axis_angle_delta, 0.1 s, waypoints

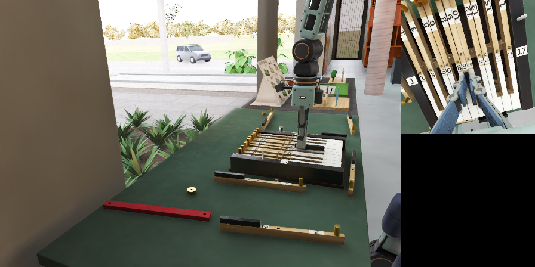R 351 -60 61, 0 -1 -100, 0 -100 1, 9. Base. Camera 243 867 405, 42 -85 -32, -90 -43 -5

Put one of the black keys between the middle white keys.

position: 0.0 0.0 -0.3; rotation: 0.72 -0.57 0.39 0.6; gripper: 0.0
base: 0.0 0.0 0.0
